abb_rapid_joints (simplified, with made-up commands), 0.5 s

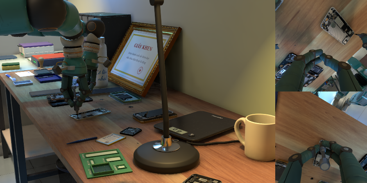R joints 113 57 -87 101 93 -78 -51, 511 -119 65, 0 0 -100, -50 87 -1, 4, tips 0 -11 145, 12 10 146, -12 11 145. L joints 108 27 -70 46 -81 95 -95, 581 20 56, -28 -12 -95, -70 -65 29, 0, tips 0 5 144, 12 -3 146, -12 -4 146. Torso joints 383. Base. Camera 172 -1256 391, 43 87 -25, 90 -45 -2
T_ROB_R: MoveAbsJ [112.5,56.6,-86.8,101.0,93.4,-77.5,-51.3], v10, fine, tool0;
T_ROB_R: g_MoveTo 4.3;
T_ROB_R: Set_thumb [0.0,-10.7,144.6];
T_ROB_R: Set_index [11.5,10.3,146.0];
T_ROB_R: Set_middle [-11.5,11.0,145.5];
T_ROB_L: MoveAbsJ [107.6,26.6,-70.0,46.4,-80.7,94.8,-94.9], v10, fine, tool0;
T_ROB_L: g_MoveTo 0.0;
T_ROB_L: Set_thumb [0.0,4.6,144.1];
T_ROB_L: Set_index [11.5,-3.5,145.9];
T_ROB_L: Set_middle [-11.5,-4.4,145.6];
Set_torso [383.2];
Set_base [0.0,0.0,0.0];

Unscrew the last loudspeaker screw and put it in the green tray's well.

T_ROB_R: MoveAbsJ [112.8,56.7,-86.6,101.0,93.8,-77.9,-51.0], v10, fine, tool0;
T_ROB_R: g_MoveTo 0.0;
T_ROB_R: Set_thumb [0.0,8.9,133.9];
T_ROB_R: Set_index [11.5,-6.5,138.3];
T_ROB_R: Set_middle [-11.5,-5.8,137.8];
T_ROB_L: MoveAbsJ [107.6,26.7,-70.0,46.5,-80.7,94.8,-94.9], v10, fine, tool0;
T_ROB_L: Set_thumb [0.0,3.6,144.1];
T_ROB_L: Set_index [11.5,-3.0,145.6];
T_ROB_L: Set_middle [-11.5,-4.1,145.5];
Set_base [0.2,0.0,0.0];
